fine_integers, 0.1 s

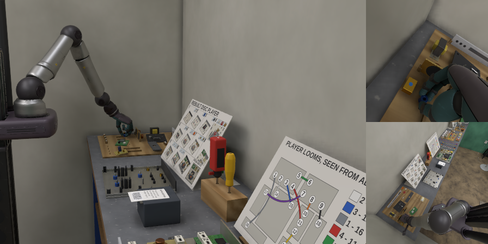R 488 333 844, 0 17 -99, 100 0 0, 6, tips 15 37 124, 24 59 125, 6 58 125, -10 40 60, -21 39 54. Base. Camera 225 -1802 1368, 26 94 -21, 96 -26 1
48775,33261,84374,-21287,-21323,-1843,640,1494,3704,12352,2364,5931,12549,591,5757,12461,-978,3980,6012,-2094,3925,5426,0,0,0

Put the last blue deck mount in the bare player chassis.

48742,33288,84311,-21281,-21312,-1835,0,1673,4998,11881,2234,5168,12304,543,5170,12223,-984,4038,5791,-2063,3917,5334,-9,1,-5
